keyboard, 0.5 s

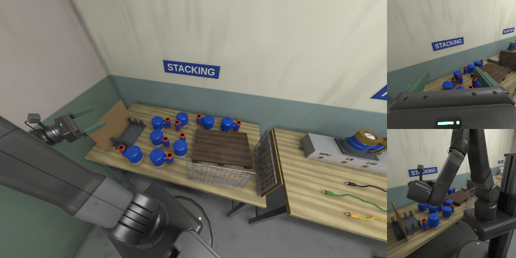R -411 376 396, 68 7 73, 73 5 -68, 110. Base. Head -53 49. Camera 751, 0 76 66, 100 0 0

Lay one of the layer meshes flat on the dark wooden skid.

> d82 f12 s15 k4 e9 j7 x40
